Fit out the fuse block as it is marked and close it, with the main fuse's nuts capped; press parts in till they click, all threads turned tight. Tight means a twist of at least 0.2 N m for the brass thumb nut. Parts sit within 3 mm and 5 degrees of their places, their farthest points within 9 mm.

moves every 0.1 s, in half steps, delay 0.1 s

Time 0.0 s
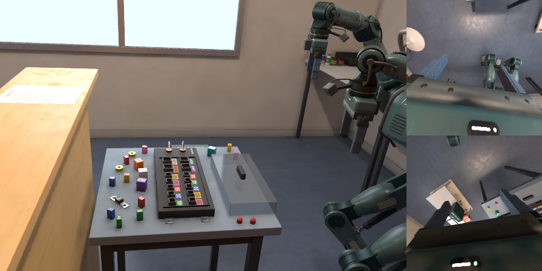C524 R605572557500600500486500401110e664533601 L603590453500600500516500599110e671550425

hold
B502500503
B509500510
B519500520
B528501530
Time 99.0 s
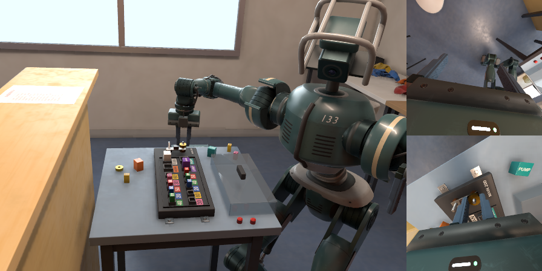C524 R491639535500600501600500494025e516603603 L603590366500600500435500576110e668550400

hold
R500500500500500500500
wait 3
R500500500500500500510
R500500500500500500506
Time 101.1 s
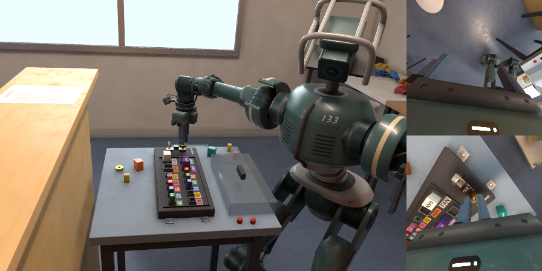C524 R491637535500600499531501595015e516602603 L603590366500600500435500576110e668550400

R500500500500384500500
R500500500500384500500e500502500
R500500500500384500500
R500500500500384502500
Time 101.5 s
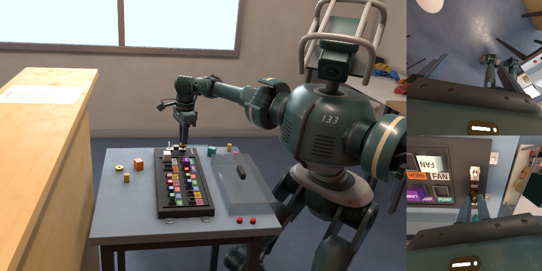C524 R491637535500600500450500587015e516603603 L603590366500600500435500576110e668550400

R500500500500384502500e502504502
R500500500500386500500
R500500500500386500500
R500500500500384500500e500502500
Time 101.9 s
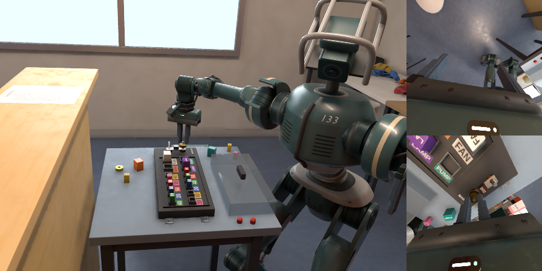C524 R491637535499600499405500531015e516603603 L603590366500600500435500576110e668550400

R500500500500384500500
R500500500500384500500
R500500500500386500500e500502500
R500500500500384500500
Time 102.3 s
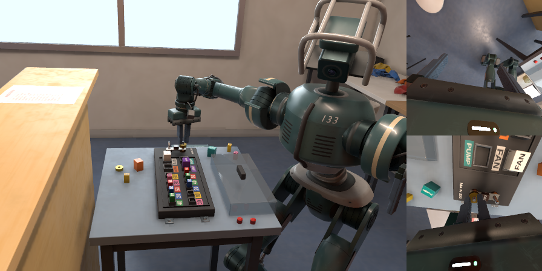C524 R491637535500600499419499441015e516603603 L603590366500600500435500576110e668550400

R498500500500386500500
R500500500500386500500e500502500
R500500500500382500500
R500500500500384502500
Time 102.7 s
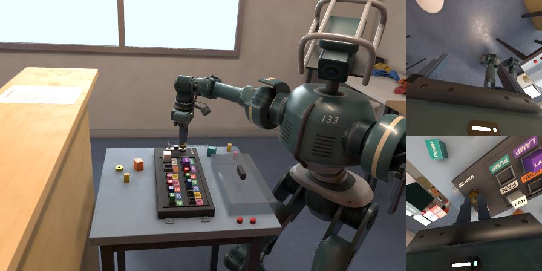C524 R491637535500600499489499401015e516603603 L603590366500600500435500576110e668550400

R500500500500386502500e500502500
R500500500500386500500
R500500500502388500500
R500508500502420500500
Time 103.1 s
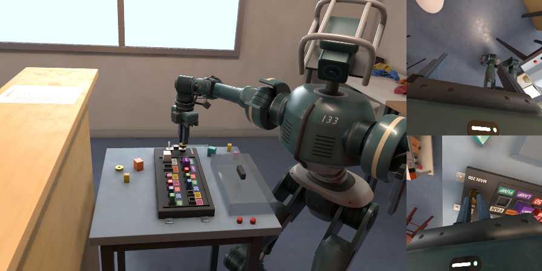C524 R491637535500600499566500425015e516604603 L603590366500600500435500576110e668550400

R500516500500466500500
R500514500
R500510500
hold
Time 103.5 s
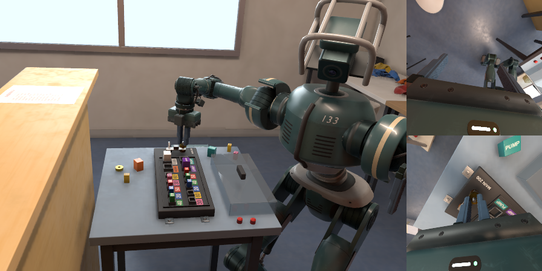C524 R491638535499600499588500453015e516603603 L603590366500600500435500576110e668550400

hold
R500510500500548500500e502510500
R500510500500594500500e502510500
R500510500500618500500e500506498
R500510500500618498500
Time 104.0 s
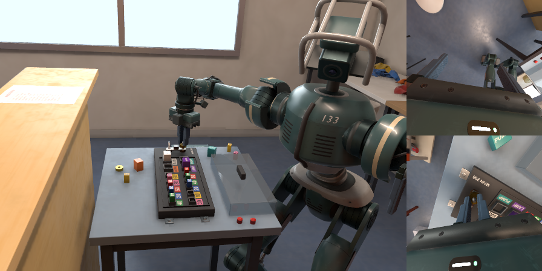C524 R491638535499600500570500428015e516604603 L603590366500600500435500576110e668550400

R500510500500620498500
R500510500500618500500
R500510500500618500500
R500510500500618500500e504506504
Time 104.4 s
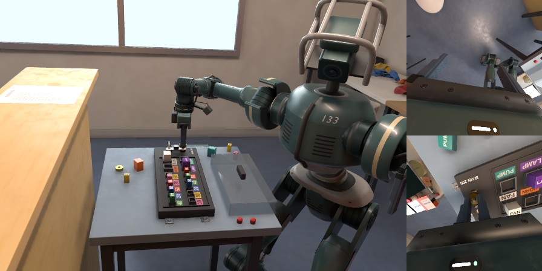C524 R491638535500600500504500400015e516603603 L603590366500600500435500576110e668550400

R500510500500618500500e500510498
R500510500500618500500
R500510500498618500500
R500510500498618500500
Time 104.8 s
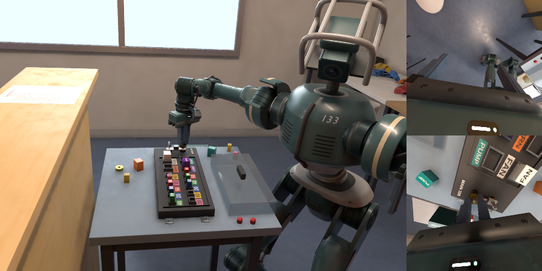C524 R491638535499600500421499438015e515604603 L603590366500600500435500576110e668550400

R500510500500618500500
R500510500500618498500e502504502
R500510500500620500500e500508498
R500510500500618500500
